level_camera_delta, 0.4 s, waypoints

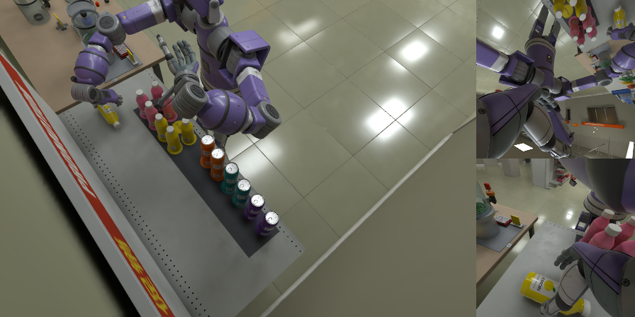R -529 1123 787, -40 91 11, 75 25 61, 75, tips 15 2 124, 21 92 125, 4 92 125, -13 92 121. L -151 608 635, -49 -35 80, -33 -78 -53, 77, tips 15 -1 125, 21 -92 125, 4 -93 126, -12 -93 122. Base. Camera 1214, 6 90 42, 100 -7 0

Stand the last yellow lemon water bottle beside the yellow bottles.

R497523497500500501499t500500500i500500500m500500500r500500500 L500500500t500500500i500500500m500500500r500500500
